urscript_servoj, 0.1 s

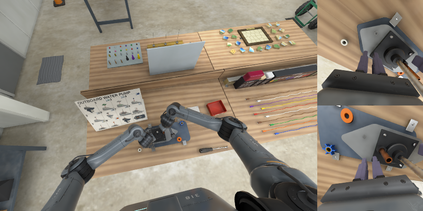R joints 34 23 -70 82 -72 -46 107, 360 -92 99, -2 2 -100, -43 90 3, 17. L joints 27 20 -72 91 -72 -57 -15, 285 42 98, 2 -3 -100, 42 -91 3, 17. Torso joints 659. Base. Head -12 69. Camera 215 -11 966, 36 -7 -93, -20 -98 0
servoj([0.6011, 0.4022, -1.2177, 1.4395, -1.2638, -0.7957, 1.8663]) # right
rq_move(208) # right
servoj([0.4671, 0.3510, -1.2501, 1.5904, -1.2559, -1.0001, -0.2683]) # left
rq_move(208) # left
set_torso([0.659])
set_base([0.000, 0.000, 0.0000])
set_head([-0.2020, 1.2000])

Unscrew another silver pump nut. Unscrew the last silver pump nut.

servoj([0.5494, 0.3539, -1.1327, 1.4018, -1.2792, -0.8467, 2.1552]) # right
servoj([0.5406, 0.3302, -1.3601, 1.5722, -1.2045, -0.9462, -0.5668]) # left
set_base([0.000, 0.000, -0.0002])
